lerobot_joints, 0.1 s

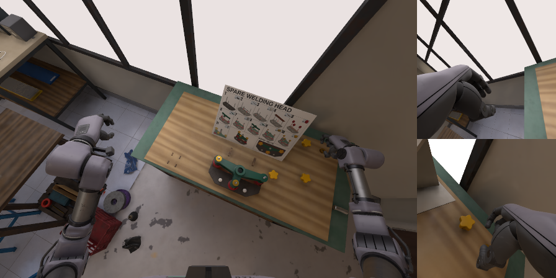R joints 2 45 76 47 -46 -3, 467 -598 85, -1 0 -100, 99 -13 -1, 23, tips 15 20 109, 23 73 110, 5 43 74, -11 40 66, -27 38 59. L joints -7 34 134 6 -71 34, 469 380 312, 34 7 -94, -92 -19 -34, 27, tips 15 -26 125, 22 -68 126, 5 -67 125, -11 -40 66, -27 -38 59. Torso joints 606. Base. Head 0 69. Camera 216 0 854, 36 0 -93, 0 -100 0
{"right_j1.pos": 2.0, "right_j2.pos": 44.8, "right_j3.pos": 76.2, "right_j4.pos": 47.1, "right_j5.pos": -45.8, "right_j6.pos": -2.9, "right_grip.pos": 24, "right_thumb_x.pos": 15.3, "right_thumb_y.pos": 20.0, "right_thumb_z.pos": 108.7, "right_index_x.pos": 23.2, "right_index_y.pos": 72.7, "right_index_z.pos": 110.0, "right_middle_x.pos": 5.0, "right_middle_y.pos": 43.2, "right_middle_z.pos": 74.3, "right_ring_x.pos": -11.3, "right_ring_y.pos": 39.9, "right_ring_z.pos": 66.2, "right_little_x.pos": -27.0, "right_little_y.pos": 37.6, "right_little_z.pos": 59.4, "left_j1.pos": -7.0, "left_j2.pos": 33.7, "left_j3.pos": 133.9, "left_j4.pos": 6.3, "left_j5.pos": -71.4, "left_j6.pos": 34.2, "left_grip.pos": 28, "left_thumb_x.pos": 14.7, "left_thumb_y.pos": -25.7, "left_thumb_z.pos": 124.6, "left_index_x.pos": 22.3, "left_index_y.pos": -67.7, "left_index_z.pos": 125.7, "left_middle_x.pos": 5.0, "left_middle_y.pos": -67.3, "left_middle_z.pos": 125.1, "left_ring_x.pos": -11.3, "left_ring_y.pos": -40.2, "left_ring_z.pos": 66.2, "left_little_x.pos": -27.1, "left_little_y.pos": -37.7, "left_little_z.pos": 59.2, "t1.pos": 606.3, "forward.pos": 0.0, "left.pos": 0.0, "turn_left.pos": 0.0, "pan.pos": 0.1, "tilt.pos": 68.6}

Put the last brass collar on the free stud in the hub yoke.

{"right_j1.pos": 6.6, "right_j2.pos": 42.0, "right_j3.pos": 67.4, "right_j4.pos": 41.1, "right_j5.pos": -43.0, "right_j6.pos": 2.1, "right_grip.pos": 24, "right_thumb_x.pos": 15.3, "right_thumb_y.pos": 19.7, "right_thumb_z.pos": 108.6, "right_index_x.pos": 22.8, "right_index_y.pos": 72.8, "right_index_z.pos": 109.9, "right_middle_x.pos": 5.0, "right_middle_y.pos": 43.2, "right_middle_z.pos": 74.4, "right_ring_x.pos": -11.5, "right_ring_y.pos": 39.9, "right_ring_z.pos": 65.5, "right_little_x.pos": -27.5, "right_little_y.pos": 38.0, "right_little_z.pos": 58.6, "left_j1.pos": -7.1, "left_j2.pos": 33.7, "left_j3.pos": 134.0, "left_j4.pos": 6.3, "left_j5.pos": -71.4, "left_j6.pos": 34.3, "left_grip.pos": 29, "left_thumb_x.pos": 14.8, "left_thumb_y.pos": -25.7, "left_thumb_z.pos": 124.7, "left_index_x.pos": 22.0, "left_index_y.pos": -67.7, "left_index_z.pos": 125.7, "left_middle_x.pos": 5.0, "left_middle_y.pos": -67.4, "left_middle_z.pos": 125.1, "left_ring_x.pos": -11.4, "left_ring_y.pos": -40.2, "left_ring_z.pos": 66.3, "left_little_x.pos": -27.3, "left_little_y.pos": -37.6, "left_little_z.pos": 59.3, "t1.pos": 606.3, "forward.pos": -0.1, "left.pos": 0.1, "turn_left.pos": 0.0, "pan.pos": 0.1, "tilt.pos": 68.6}
